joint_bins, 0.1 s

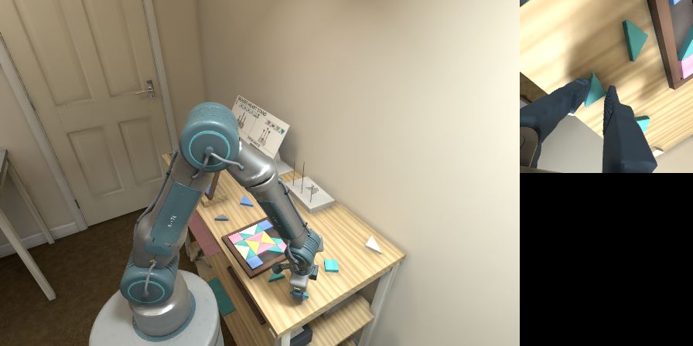R joints 50 21 133 37 24 -10, 341 -273 31, 25 8 -97, 92 29 26, 28. Torso joints 142. Base. Camera -205 -511 840, 68 49 -55, 58 -82 -1

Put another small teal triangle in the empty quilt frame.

125 125 128 125 134 121 63 128 128 128 128
